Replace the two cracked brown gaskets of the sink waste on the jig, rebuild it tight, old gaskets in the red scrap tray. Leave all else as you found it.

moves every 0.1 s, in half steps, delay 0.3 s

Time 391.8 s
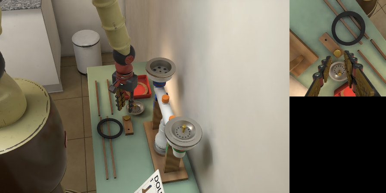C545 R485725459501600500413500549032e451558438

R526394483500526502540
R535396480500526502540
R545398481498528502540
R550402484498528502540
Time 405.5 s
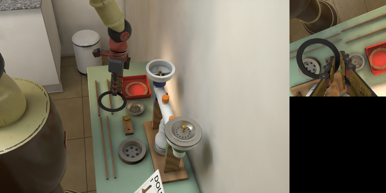C545 R475701460491600498512503599011e438544432

R532388506500490496500
R539392507500490496500
R551398510500490498500
R565406516500490496500
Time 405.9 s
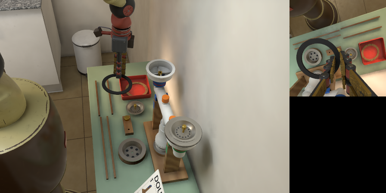C545 R480679461494600499505502600011e426533424

R582426522500490496500
R596448525500490496500
R604476526500490496500
R602498526503490494500
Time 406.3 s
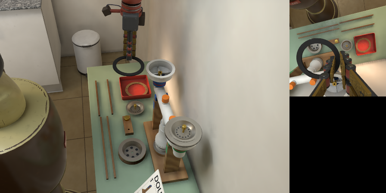C545 R491659464496600499498501600011e421528420

R580520521
R555532514502496496500
R526534505500498496500
R506526499
